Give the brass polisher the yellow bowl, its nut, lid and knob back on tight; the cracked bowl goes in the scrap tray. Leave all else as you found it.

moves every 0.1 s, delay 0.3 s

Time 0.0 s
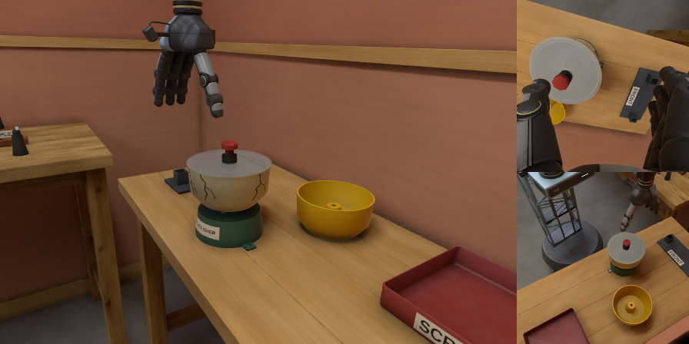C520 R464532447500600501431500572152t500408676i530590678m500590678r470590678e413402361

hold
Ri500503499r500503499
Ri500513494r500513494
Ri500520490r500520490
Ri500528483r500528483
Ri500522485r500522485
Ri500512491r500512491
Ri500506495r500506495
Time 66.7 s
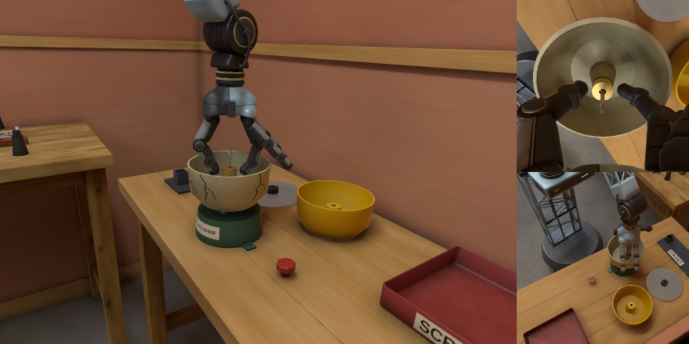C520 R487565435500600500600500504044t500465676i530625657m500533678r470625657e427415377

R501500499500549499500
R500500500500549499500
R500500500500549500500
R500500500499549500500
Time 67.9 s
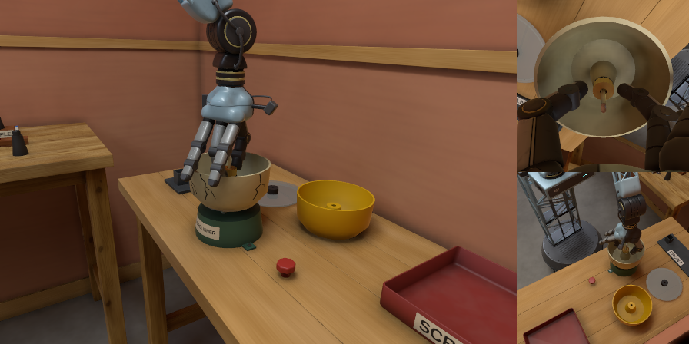C520 R487565435500600501453500412044t500465676i530625657m500533678r470625657e409419396

hold
hold
hold
hold
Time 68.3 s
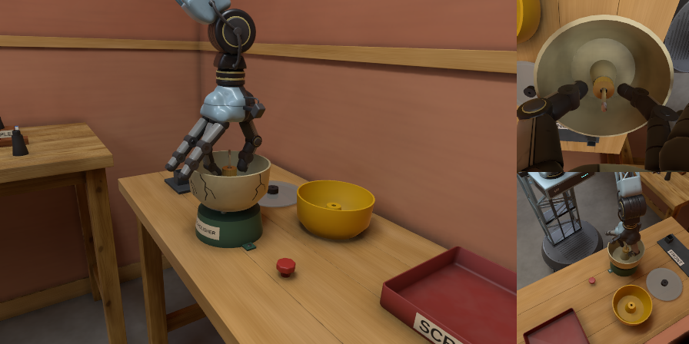C520 R487565435500600500421500439044t500465676i530625657m500533678r470625657e405421401

Rt500510500i500502499m500488500r500501498
hold
Rm500488500r500502498
Rm500489499
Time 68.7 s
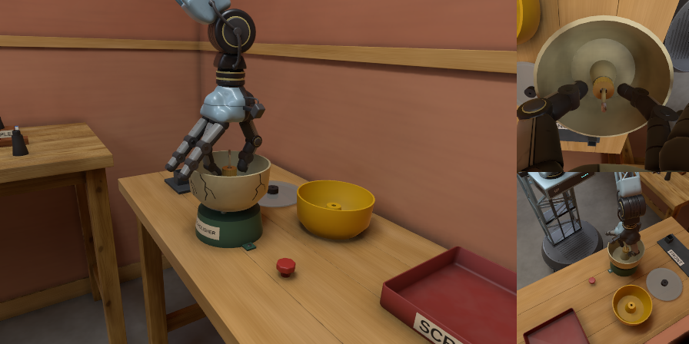C520 R487565435500600501421500439044t500465676i530625656m500532678r470625657e405421401

Rt500504500m500486498
Rt500506500m500485497
Rt500508499m500483495
Rt500510498m500481493
Rt500512497
Rt500513496
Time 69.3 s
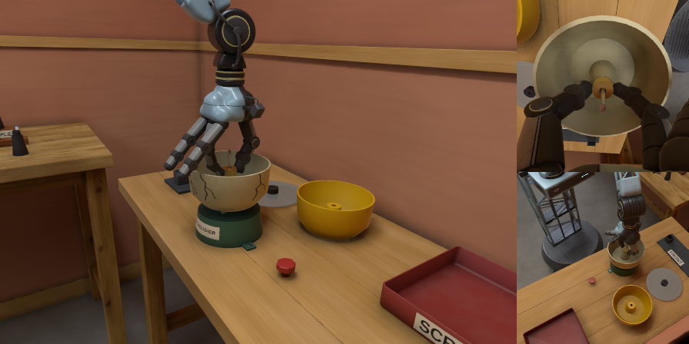C520 R486565435500600500421500439027t500473677i530627655m500523680r470627655e405421401

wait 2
R501501500500486500500
R501501500500471500500
R501501500500459500500
R500500500500453500500
R500500500501450500500
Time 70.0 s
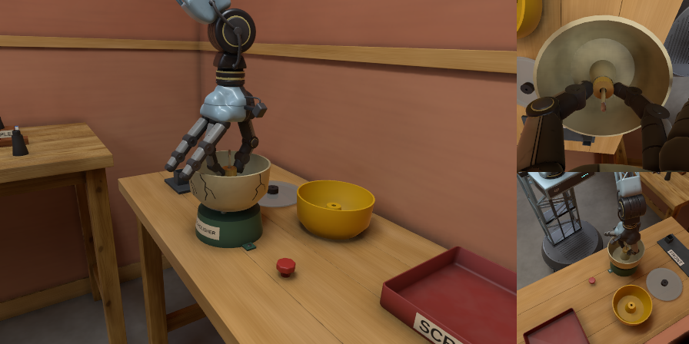C520 R486565435500600500428500430026t500475677i530627655m500524680r470627655e405421401

R501501500501449500500
R501500500501449500500
R501500500500449500500
R501500500500449500500
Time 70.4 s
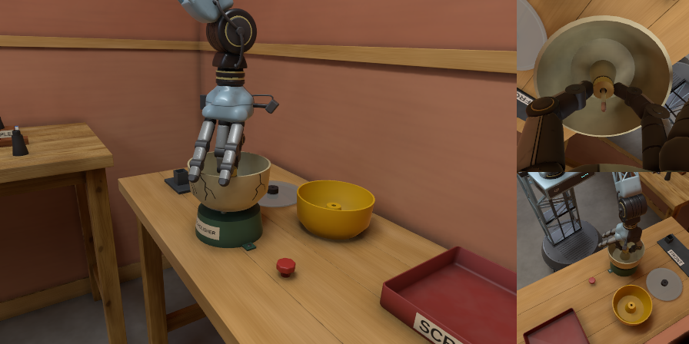C520 R486565435500600500485500401026t500475677i530627655m500524680r470627655e410418395

R501500500501449500500
R501500500501449501500e519497480
R501500500501450501500
R501500500500450501500
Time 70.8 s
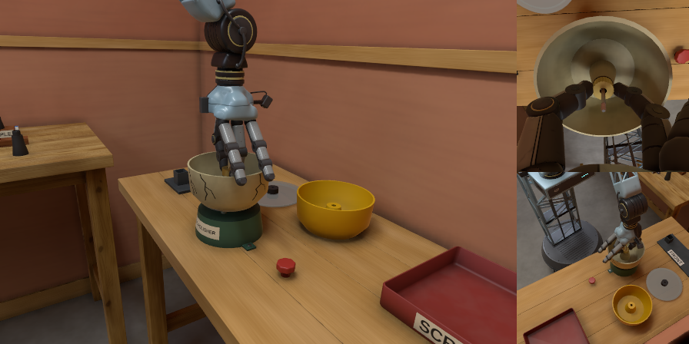C520 R486565435500600499554499416026t500475677i530627655m500524680r470627655e416416388

R500500501501450500500t500502499m500491497
R501500501501449500500t500503498m500486495
R500500500501449501500t500504497m500483494
R500500500500449501500t500507496m500481493
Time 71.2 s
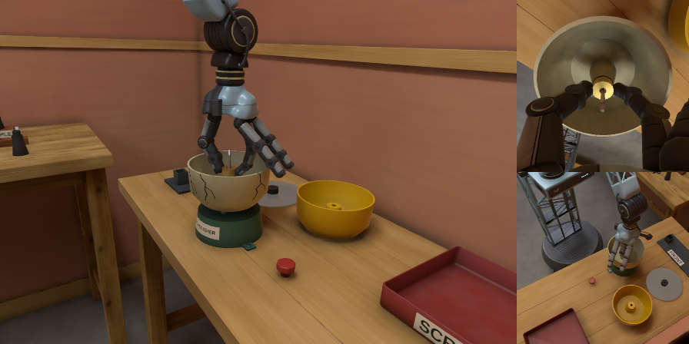C520 R486565435500600499596500471026t500474677i530627655m500524680r470627655e423415381

R499500500500450501500t500510495m500481493
R499500500500450500500t500513495m500481493
R499499500500450500500
R499499500500450501500e518503481
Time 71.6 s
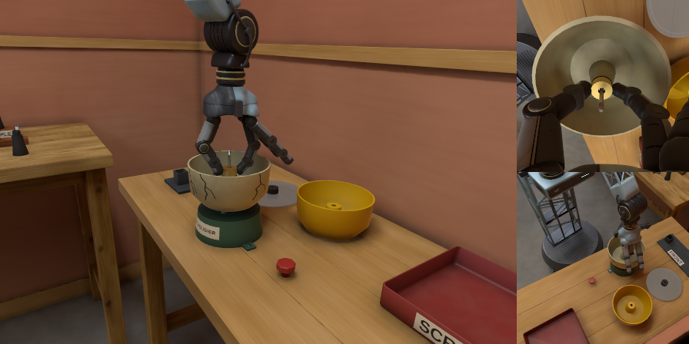C520 R487565435500600500591500541027t500472676i530627655m500522679r470627655e429415375

R500499499500450501500t500505501m500494499
R500499499500450501500t500508502m500491498
R500499500500449501500t500511502m500487497
R500501500500449501500t500513500m500483495
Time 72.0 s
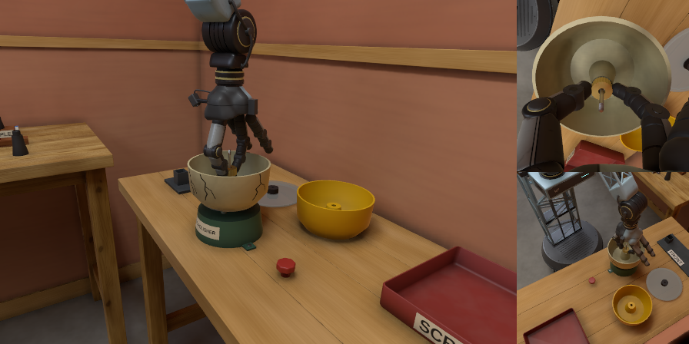C520 R487565435500600500542500591026t500472675i530627655m500522679r470627655e435416369

R500501500500450501500t500515497m500481493
R500501500500450500500t500516493
R500501500500450500500
R500501500500450501500
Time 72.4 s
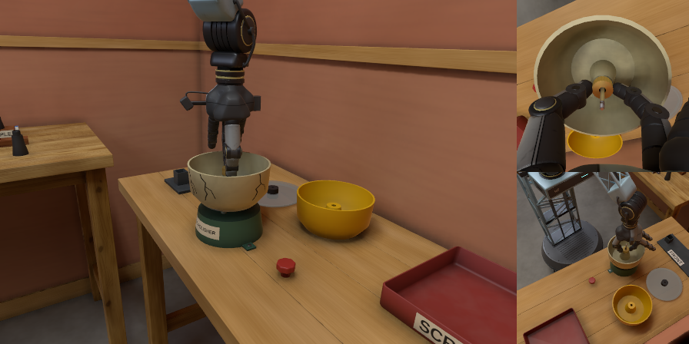C520 R487564435500600500472500596026t500474679i530627655m500523680r470627655e442418362

R500501500500450501500
R500500500500450501500e521511481
R500500500500450500500
R500500500500449500500t500501497m500490497
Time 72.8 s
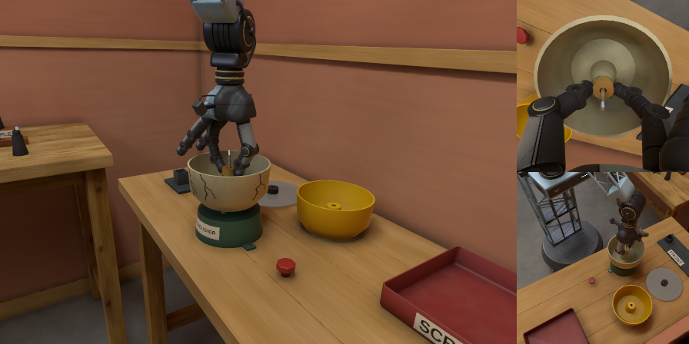C520 R487565435500600500416500555026t500475678i530627655m500524680r470627655e448421355

R500500500500449500500t500501496m500485495
R500500500500450501500t500502495m500481494
R501500500500451501500t500504495m500481493
R502500500500456500500t500506497m500481493
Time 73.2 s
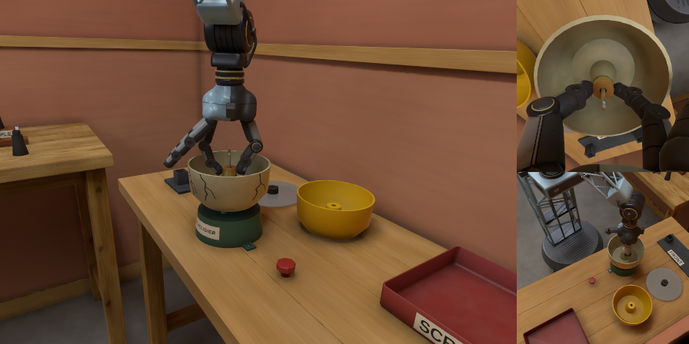C520 R487565435500600500400500496026t500474677i530627655m500524680r470627655e456425348

R502500500501463500500t500509499m500481493
R503499501501478500500
hold
R502500501t500503503m500493498
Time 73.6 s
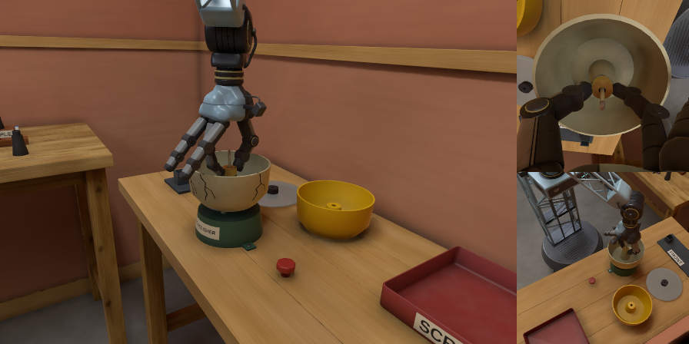C520 R486565435500600500430499429026t500473673i530627655m500522679r470627655e463431342

R502500500500501499500t500504503m500488496
Rt500504503m500484495
Rt500506501m500481493
Rt500503500m500490497
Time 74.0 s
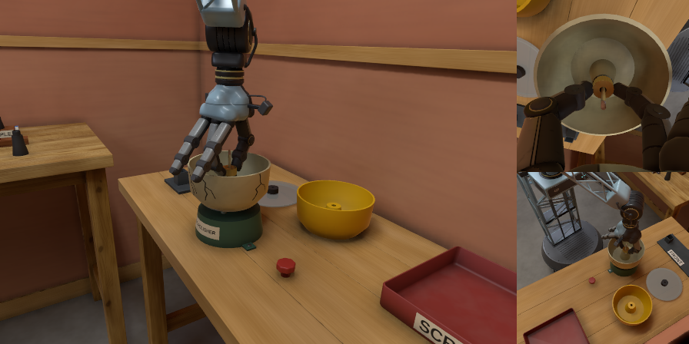C520 R486564435499600500440500420027t500474676i530627655m500524679r470627655e465433340

R502501500500502500500t500500498m500501500
R501501500500505500500t500499498
R501500500500509500500m500501500
R500500500500517500500t500498500e496496504
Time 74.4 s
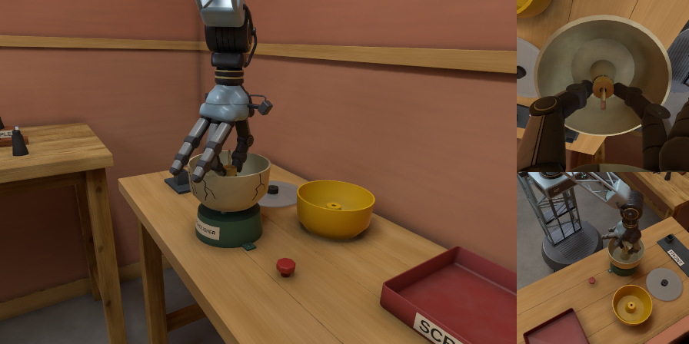C520 R486564435500600500440500420027t500474679i530627655m500524679r470627655e465432340

R500500500500526500500t500498500m500501500
R500500500500536500500t500495500m500504500
R500500501500543500500t500493499i500499501m500506499r500499501
R500500500499548499500t500493499m500507499
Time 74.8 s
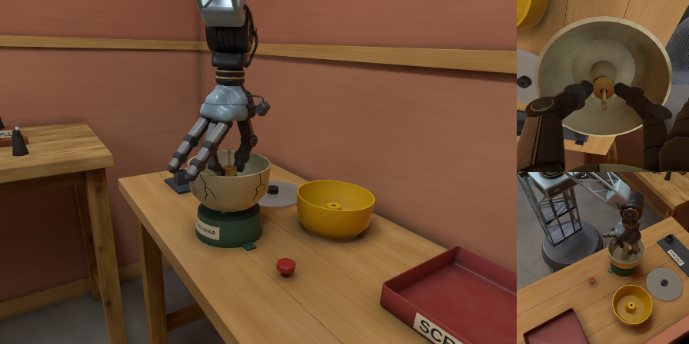C520 R487565435500600500427500431031t500473677i530627655m500527680r470627655e464431341

R500500500499550500500m500504499
R499499500500550500500t500498499i500499501m500501499r500499501
R500499499500549499500
R500499499500549499500
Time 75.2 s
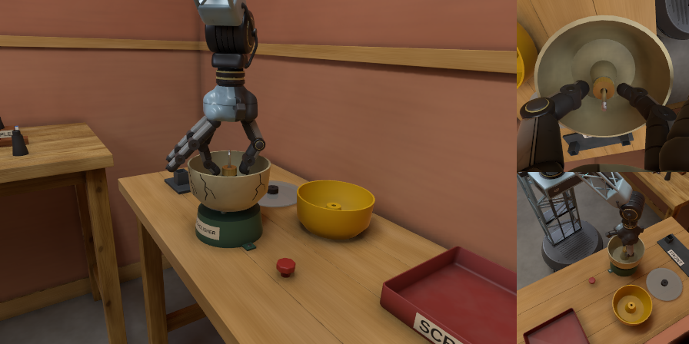C520 R487565435500600500401500486043t500466677i530626656m500533679r470626656e458427347

R499500500500549500500e485492514
R500500500500550500500
R501500500500549500500
R500499500499549499500
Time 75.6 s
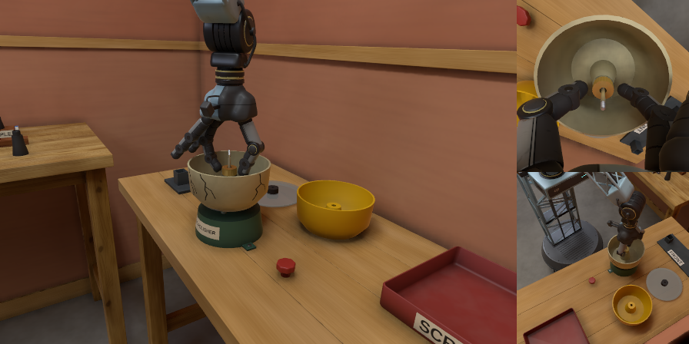C520 R487565435500600500415500553044t500465676i530625657m500533678r470625656e450421354

R499499500499549500500
R500500500500549500500
R500500500500549499500
R500500500500550499500
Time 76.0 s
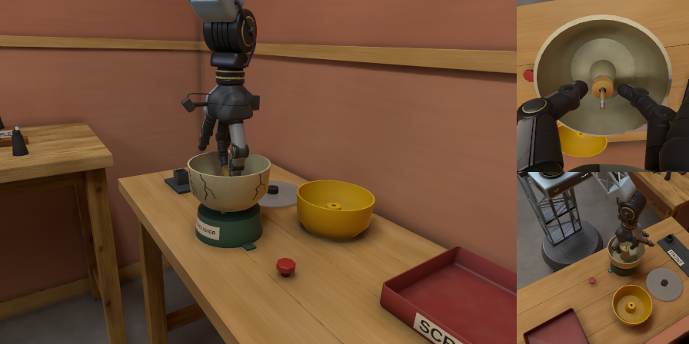C520 R487565435500600500470500595044t500465676i530625657m500533678r470625657e444418360

R499500500500550500500
R500500500500549500500
R500499499500549500500
R499499500499549499500
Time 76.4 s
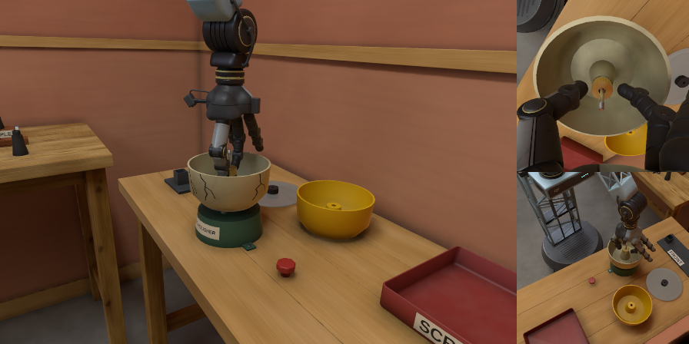C520 R487565435500600500539500592044t500465676i530625657m500533678r470625657e437416367

R500500500499549499500
R500500500500549500500e488500513
R500500500500549500500
R500500499500549500500
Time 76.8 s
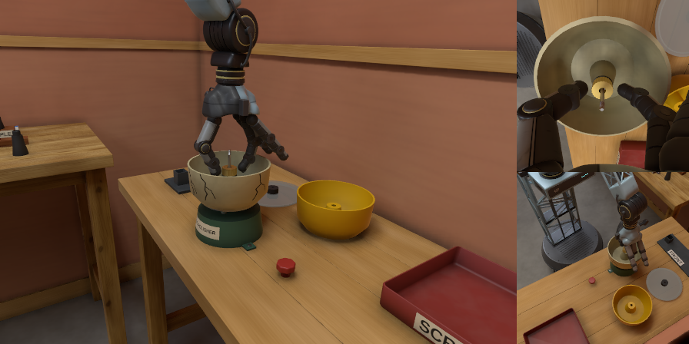C520 R487564435500600500589500546044t500465676i530625657m500533678r470625657e431415373

R500500501499549499500
R500500500499550499500
R500500500500550500500
R499500500500549500500
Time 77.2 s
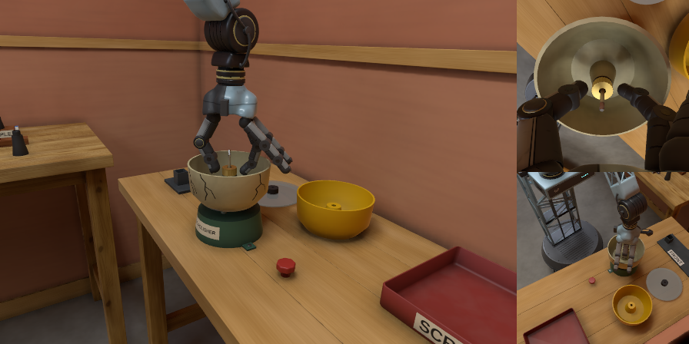C520 R487565435500600500598501478044t500465676i530625657m500533678r470625657e425415378

R500500500499549500500
R500500500499549499500
R500500500500549499500
R500500500500549499500
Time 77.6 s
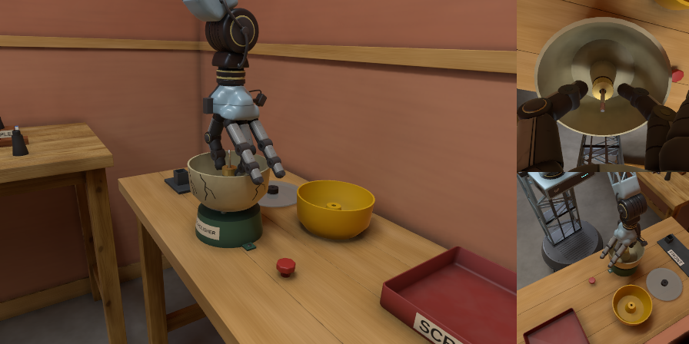C520 R487565435499600500561501420044t500465676i530625657m500533678r470625657e419416385

R500500500499549500500e487505514
R500500500499549500500
R500500499500550500500
R500499500500547499500
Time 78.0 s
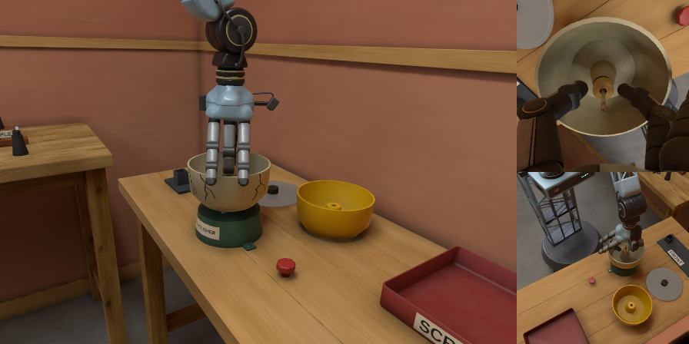C520 R487565435500600500495500400044t500465676i530625657m500533678r470625657e413417392

R500500500499541500500
R500501500499529500500
R501500500500514500500
hold
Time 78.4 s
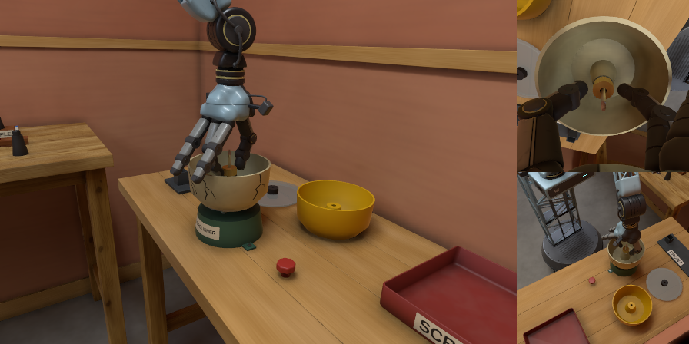C520 R487564435500600500434500425044t500465676i530625657m500533678r470625657e407419398

R500500500
hold
hold
hold
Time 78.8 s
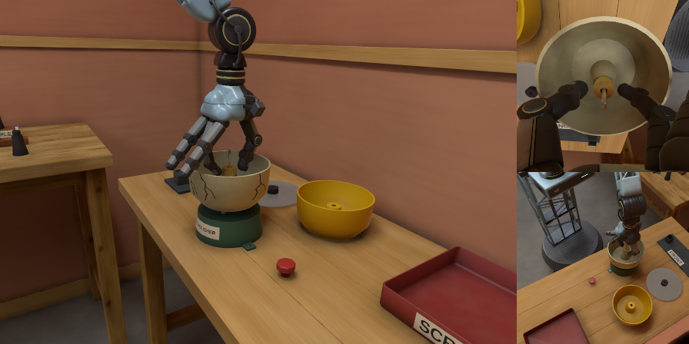C520 R487564435500600500420500439044t500465676i530625657m500533678r470625657e405421401

Rt500510500i500501499m500488500r500501499
hold
Rm500488500
Rm500490499
Rt500503500m500486498
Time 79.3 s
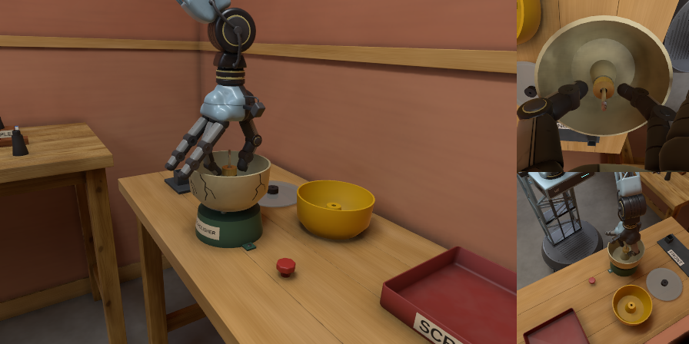C520 R487565435500600500421500439041t500466676i530625657m500531678r470625656e405421401

Rt500505499m500485497
R501500500t500507499m500483496
Rt500509498m500481493
Rt500511497m500481493
Rt500512496
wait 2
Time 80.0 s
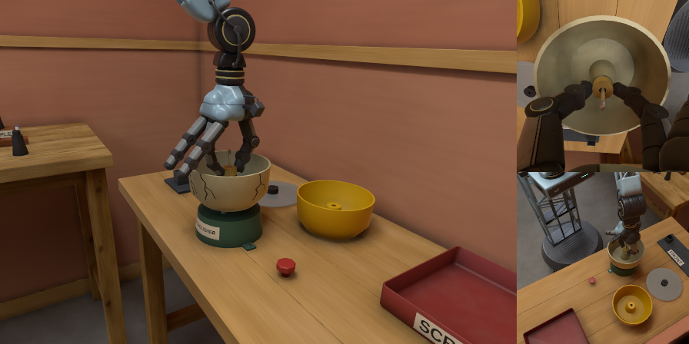C520 R486564435500600500421500439026t500473677i530626656m500523680r470626656e405421400

R501500500500486500500
R501500500500471500500
R501500500500459500500
R501500500501453500500
R501500500501450500500
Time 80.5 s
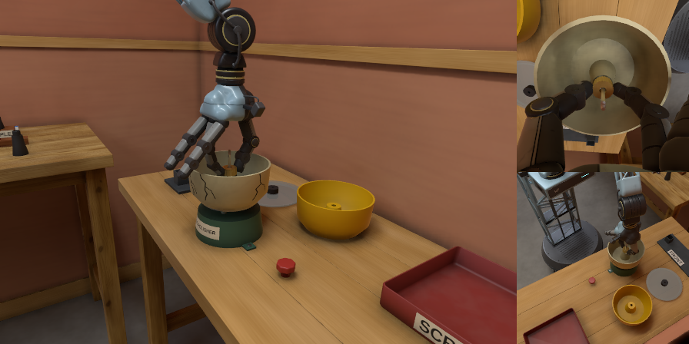C520 R486565435500600500424500434026t500474676i530626656m500523680r470626656e405421400

R501500500501449500500
R501500501501449500500
R501500501501449500500
R501500501501449500500
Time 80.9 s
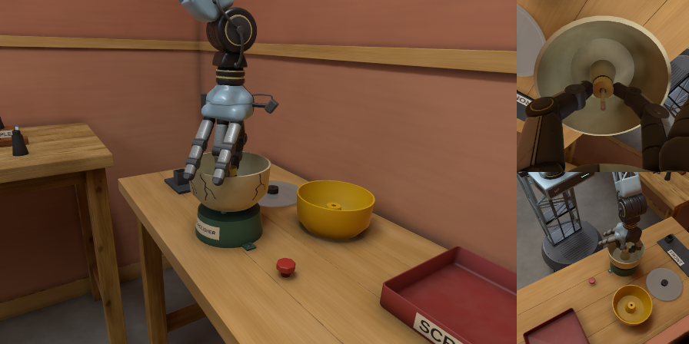C520 R486564435500600500477500403026t500474676i530626656m500523680r470626656e411418394

R501500501501449500500
R501500501500449500500
R501500501500449501500
R500500501501449501500t500502499m500492497e519498481
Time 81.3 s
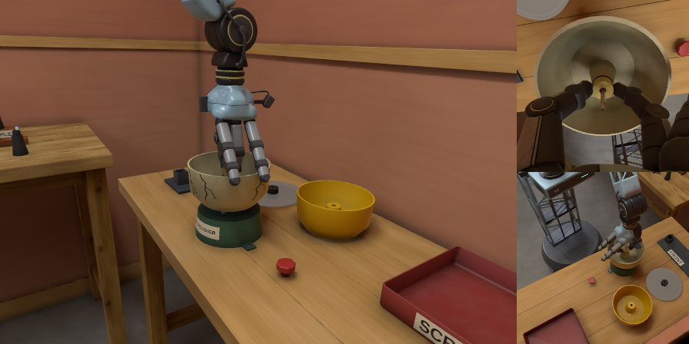C520 R486564435500600500546500411026t500474676i530626656m500523680r470626656e416416388

R501500501501449501500t500503498m500488495
R500499501501449501500t500505498m500486494
R499500501500449501500t500508497m500483493
R499499501501450501500t500511497m500481493
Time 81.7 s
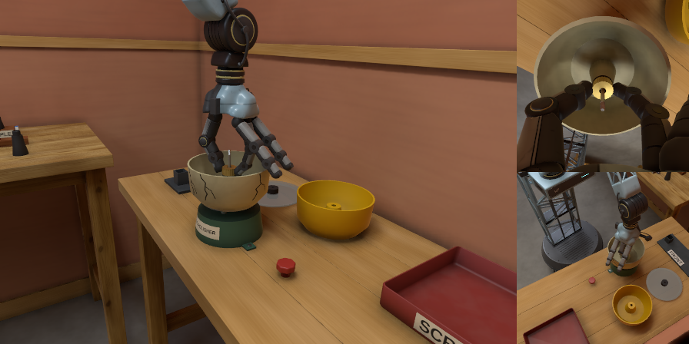C520 R487564435500600499593500463026t500474676i530626656m500523680r470626656e423415381

R499499500501450500500t500513496
R499499500501450500500
R499499500500449500500t500503500m500496500
R500499500500449501500t500505500m500492499
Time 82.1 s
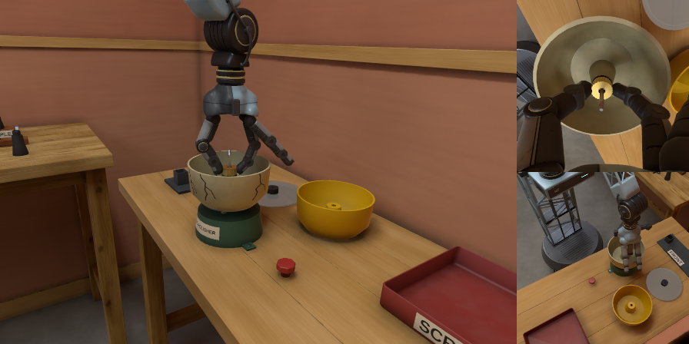C520 R487564435500600499594500533026t500473676i530626656m500522678r470626656e429415375

R500499500500450501500t500507499m500489497
R500500500500450501500t500510498m500485495e519505482
R500500500500450500500t500513497m500481494
R500500500500450501500t500515496m500481493
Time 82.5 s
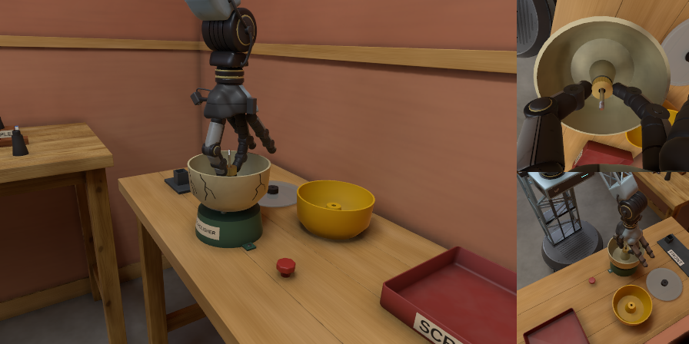C520 R487564435501600500549500587027t500472677i530626656m500523680r470626656e434415368

R500500500500450501500
R500500500500450501500
R500500500500450500500
R500500500500450500500t500503498m500493497
